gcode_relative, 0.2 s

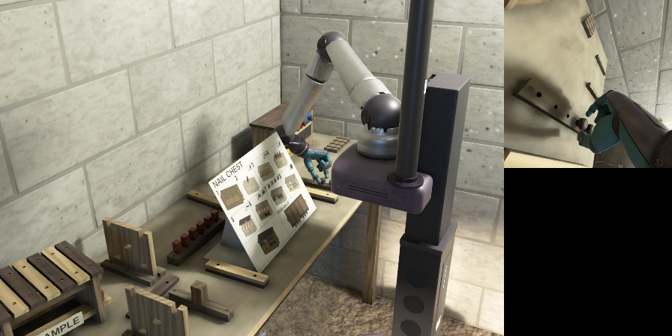R 362 -261 41, -50 7 -87, -14 -99 0, 20, tips 15 22 124, 15 72 125, 7 43 74, -10 40 66, -21 39 60. Base. Camera -397 1360 930, 50 -75 -43, -84 -54 -3

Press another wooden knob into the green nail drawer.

G91 G1 X0.2 Y-0.1 Z-0.8 A0.0 B0.0 C0.0 S20.1
